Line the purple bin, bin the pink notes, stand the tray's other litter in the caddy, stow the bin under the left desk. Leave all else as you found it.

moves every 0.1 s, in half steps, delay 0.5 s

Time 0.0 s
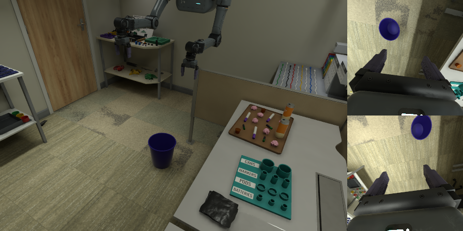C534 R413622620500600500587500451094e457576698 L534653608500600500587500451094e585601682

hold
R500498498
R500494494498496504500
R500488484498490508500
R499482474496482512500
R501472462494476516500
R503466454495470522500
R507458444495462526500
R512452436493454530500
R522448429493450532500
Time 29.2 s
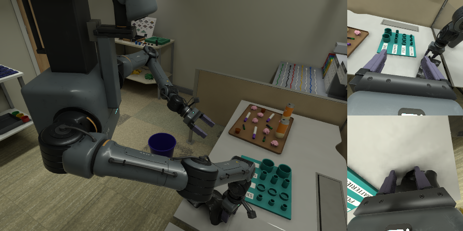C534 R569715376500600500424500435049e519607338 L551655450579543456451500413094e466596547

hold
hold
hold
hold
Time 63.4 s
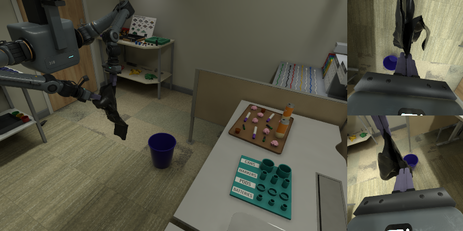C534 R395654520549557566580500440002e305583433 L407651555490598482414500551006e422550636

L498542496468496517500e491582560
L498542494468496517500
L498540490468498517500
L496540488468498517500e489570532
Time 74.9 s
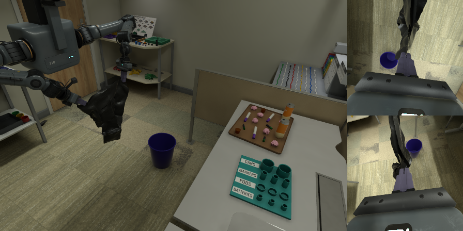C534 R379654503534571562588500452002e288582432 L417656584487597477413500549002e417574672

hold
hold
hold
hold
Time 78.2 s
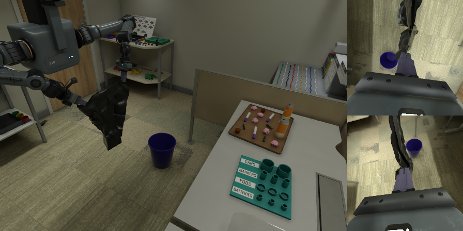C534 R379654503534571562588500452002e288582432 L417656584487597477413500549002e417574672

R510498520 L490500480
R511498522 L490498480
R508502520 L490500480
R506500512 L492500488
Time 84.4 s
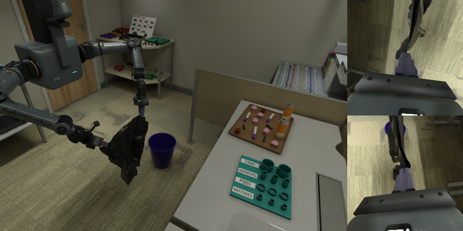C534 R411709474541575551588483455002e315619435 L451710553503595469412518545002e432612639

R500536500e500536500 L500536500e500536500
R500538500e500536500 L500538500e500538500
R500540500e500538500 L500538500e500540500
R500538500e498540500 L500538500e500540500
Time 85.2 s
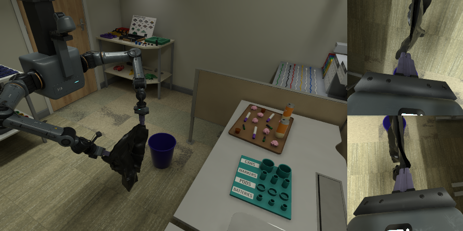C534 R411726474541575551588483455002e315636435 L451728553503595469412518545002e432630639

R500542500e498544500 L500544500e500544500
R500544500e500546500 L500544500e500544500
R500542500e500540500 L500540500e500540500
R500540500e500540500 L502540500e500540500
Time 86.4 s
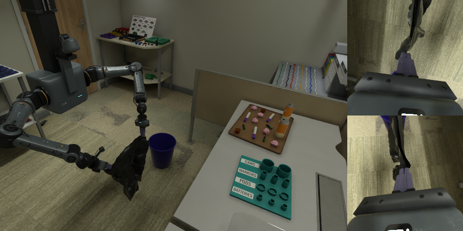C534 R411754474541575551588483455002e315664435 L452755553503595469412518545002e432658639

R500528500e496534500 L500528500e498532502
R500522500e496526500 L500522500e500528500
R500514500e498516500 L500514500e500518500
R500506500
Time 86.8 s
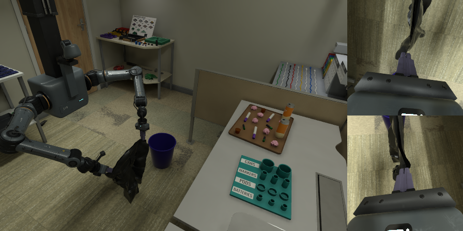C534 R411762474541575551588483455002e315672435 L451764553503595469412518545002e432666639

L500504500
hold
hold
hold
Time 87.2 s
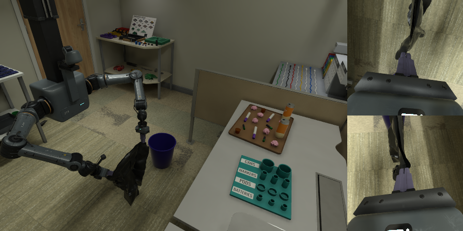C534 R410768474541575551588483455002e314678435 L451769553503595469412518545002e431672640

R490538504 L490538504
R480574510 L480574510
R468584517500502498500 L468584517
R460578521 L460576521498500498500
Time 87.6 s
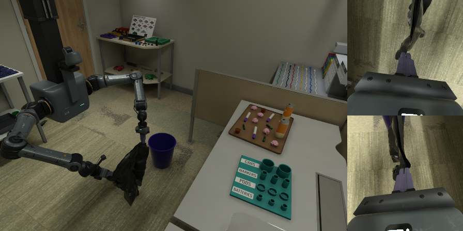C534 R410768474541575551588483455002e314678435 L451770553503595469412518545002e431672640

R453574523498500496500 L453574523498500496500
R449570525496500494500 L449570525498500494500
R447566527496500494500 L447564527496500494500
R445562529498500494500 L443562529496500494500
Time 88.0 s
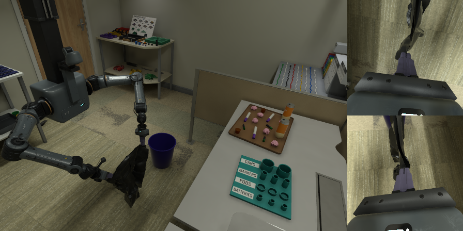C534 R408778476541575551588483455002e314684435 L449780554503595469412517545002e432679640

R443560529498500494500e466542501 L443562529496500494500e489550526
R441560529498500494500 L443560529498500494500e485554528
R441560529498500494500 L441560531498500494500e485548524
R441560529496500494500 L441560529496500494500e485544522
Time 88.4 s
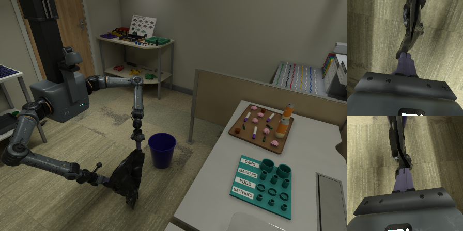C534 R397794481544575549587479455002e310692434 L438795559506595468413521545002e431687644

R443560529496500494500 L443558529496500494500e477554529
R443560529498500494500 L443558531496500494500e473556529
R443558531498500494500 L443558531496500494500e476548519
R441560531496500496500 L443560531e480544508
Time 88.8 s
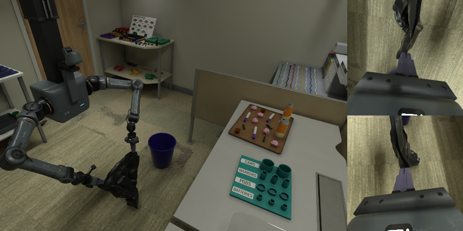C534 R385808488547574548586474455002e304701435 L426809566510594466414526544002e428698649

R441560529498500496500 L441560529498500496500
R441558527498500494500 L441558527498500494500
R441558527 L441558529498500494500
R439558531498502496500 L441558531498500496500
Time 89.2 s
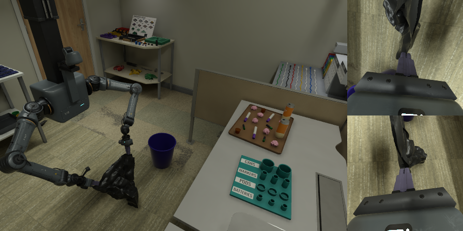C534 R372821494550573547585470456002e301709437 L413822573514592464415530543002e423709654

R441560531498502496500 L439558531496500496500
R441560531498500496500 L441558531
R441558531498500496500 L441558531498500496500
R441558529 L441558529
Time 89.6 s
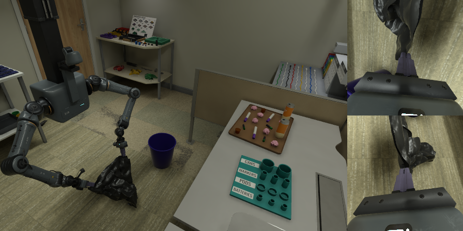C534 R359834501553572545584466457002e298719441 L400835579518591462416534543002e418720654

R441558529498500498500 L439558531
R439558531498500498500 L439558529498502498500
R439558531498500496500 L441558531498500496500
R439558531 L441556531498500496500
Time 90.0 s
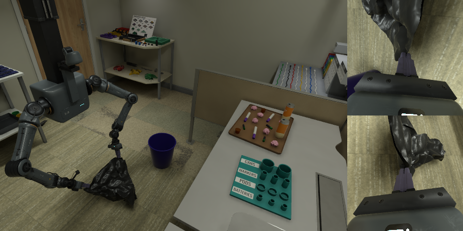C534 R346847508555571544583463457002e295731447 L387848586520590461417537542002e411731652

R439558531498500498500 L439556531
R441558531498500498500 L439558531500500496500
R441558529498500498500 L441558531
R445554527498502498500 L443552529498500498500
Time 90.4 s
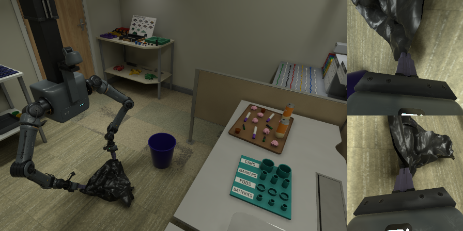C534 R333859515556570544582461458002e290742457 L374861593521589459418539542002e401743649

R462534519 L464532517
L488510506
hold
hold
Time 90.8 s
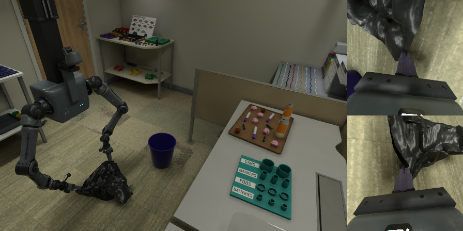C534 R320872521557570543581459458002e284753472 L360874600524588459419541542002e387754647

L508500496
hold
R492502504 L492502506
R492502504
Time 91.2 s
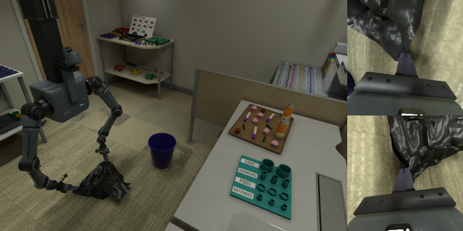C534 R312878525558570542580458458002e281757479 L353879604524588458419542542002e381757646

R498500500
hold
hold
hold
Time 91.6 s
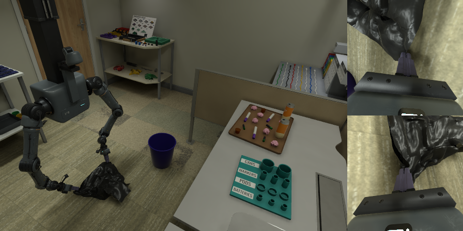C534 R314878524558570542580458458002e281757479 L355879603524588458419542542002e381757646

hold
hold
hold
hold
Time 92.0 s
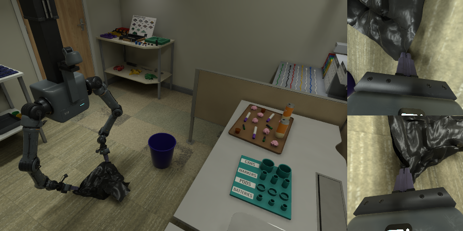C534 R313878525558570542580458458002e281757479 L354879603524588458419542542002e381757646

hold
hold
hold
hold
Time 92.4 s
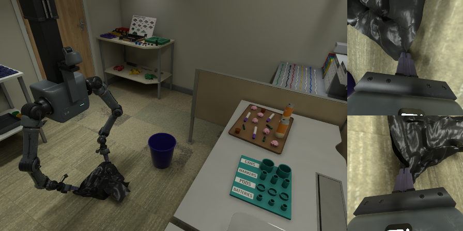C534 R313878525558570542581458458002e281757479 L354879603524588458419542542002e381757646

R500500500500500500538 L500500500500500500538
hold
hold
hold
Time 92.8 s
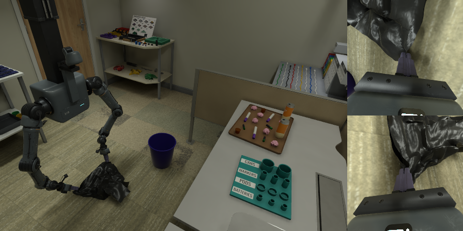C534 R313878525558570542580458458002e281757479 L354879603524588458419542542002e381757646

hold
hold
hold
hold
hold
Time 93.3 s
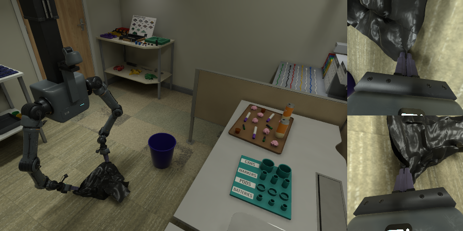C534 R313878524558570542581458458011e281757479 L354879603524588458419542542020e381757646

R488484490 L494480510
R469462479500500500530 L487452522500500500514
R467452475504504506500 L488438518506498504500
R484452482512512514500e503460440 L492438502516498510500e558464515
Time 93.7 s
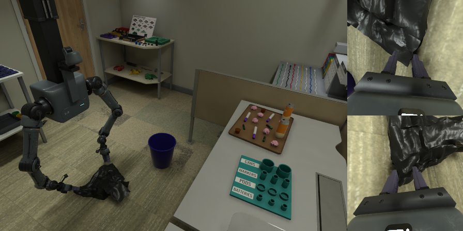C534 R313878524558570542580458458040e281757479 L354879603524588458419542542040e381757646

R504458490518516518500e511466450 L506448480522496513500
R522468497520518520500 L519462464526496517500
R526476505521520522500 L523470455528496517500
R524482511520518520500 L519474456530496517500
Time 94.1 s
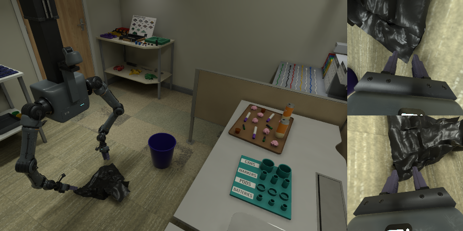C534 R308872521557570542581460456040e279752471 L352871607523589460419540542040e386753650

R518484514520516520500 L513476460528496519500
R518486510518516520500 L511478462526496517500
R522484509518518520500 L513480468524498515500
R526484509521518522500 L510488482514498510500
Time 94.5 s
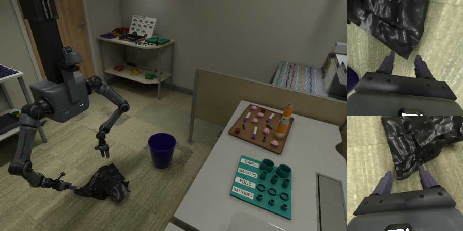C534 R311864520553572545578479441070e281745461 L355862600513597478414522546054e398745651

R526484509521518522500
R528482513521520522500 L500502504502500500500
R524482517521520522500
R526482513521520522500
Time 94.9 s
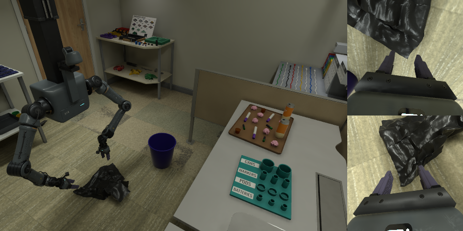C534 R315861523548573549571500429070e283742457 L357857592501600498411502546054e398746649

R526482509521518522500
R528482509521518522500
R528482509521520522500
R528482513523520521500
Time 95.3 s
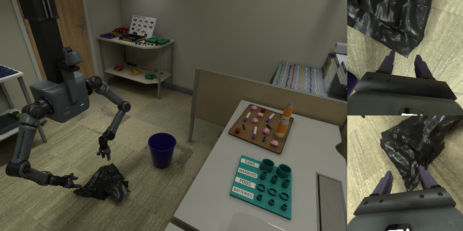C534 R321857526544572553558523421070e285739455 L358856592500600500411500546054e398746648

R526482515523518523500
R526482513521518522500
R528480511521520522500
R528480509521520522500
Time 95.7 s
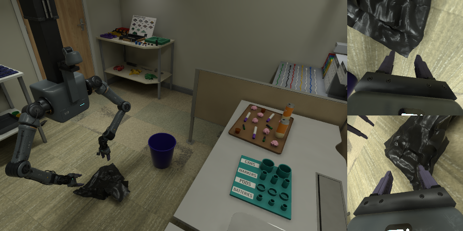C534 R327853528541571558540543419070e287737453 L358856591501600500411500546054e398746648

R528482511521520522500
R526482513521518522500
R526482513521518522500
R528480511521520522500
